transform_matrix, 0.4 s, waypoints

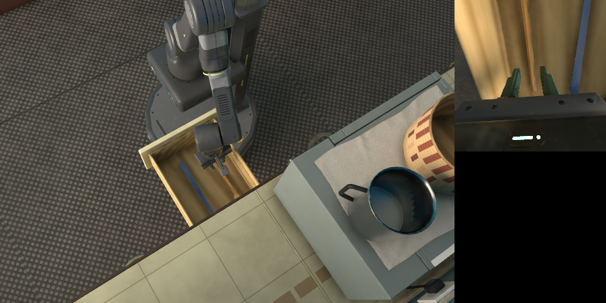R 175 389 80, -12 8 -99, 99 0 -12, 33. Camera 442 741 1385, -23 -26 -94, -84 54 5
matrix: 0.005 0.992 -0.124 0.175 0.997 0.005 0.083 0.389 0.083 -0.124 -0.989 0.080; gripper: 0.033

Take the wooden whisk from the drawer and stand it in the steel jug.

matrix: -0.005 0.996 -0.085 0.171 0.996 0.012 0.087 0.393 0.088 -0.084 -0.993 0.031
